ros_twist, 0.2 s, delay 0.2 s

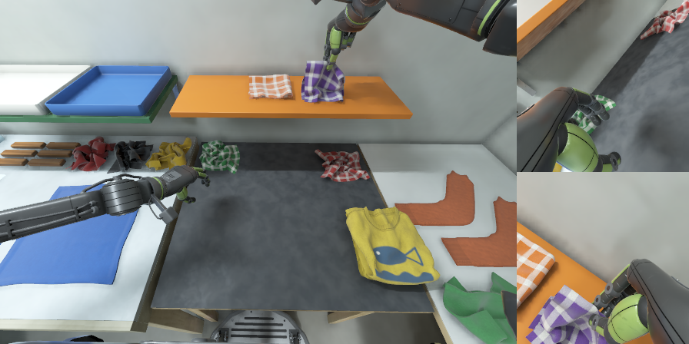R 701 -182 392, 11 1 -99, 99 0 11, 0, tips 15 29 124, 22 44 124, 3 43 124, -10 43 56, -22 42 51. L 457 192 111, 26 -16 -95, -81 50 -31, 46, tips 15 -17 124, 24 -77 125, 6 -77 125, -10 -40 66, -22 -39 60. Base. Camera 102 2 609, 66 1 -75, 2 -100 0

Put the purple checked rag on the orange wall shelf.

right_twist: {linear: {x: 0.051, y: -0.003, z: -0.041}, angular: {x: -0.01, y: -0.11, z: 0.01}}
right_gripper: {position: 0.000}
right_thumb: {thumb_x: 0.000, thumb_y: 0.000, thumb_z: 0.000}
right_index: {index_x: 0.000, index_y: 0.000, index_z: 0.000}
right_middle: {middle_x: 0.000, middle_y: 0.000, middle_z: 0.000}
right_ring: {ring_x: 0.000, ring_y: 0.000, ring_z: 0.000}
right_little: {little_x: 0.000, little_y: 0.000, little_z: 0.000}
left_twist: {linear: {x: 0.000, y: 0.000, z: 0.000}, angular: {x: 0.00, y: 0.00, z: 0.00}}
left_gripper: {position: 0.046}
left_thumb: {thumb_x: 0.000, thumb_y: 0.000, thumb_z: 0.000}
left_index: {index_x: 0.000, index_y: 0.000, index_z: 0.000}
left_middle: {middle_x: 0.000, middle_y: 0.000, middle_z: 0.000}
left_ring: {ring_x: 0.000, ring_y: 0.000, ring_z: 0.000}
left_little: {little_x: 0.000, little_y: 0.000, little_z: 0.000}
cmd_vel: {linear: {x: 0.000, y: 0.000}, angular: {z: 0.00}}
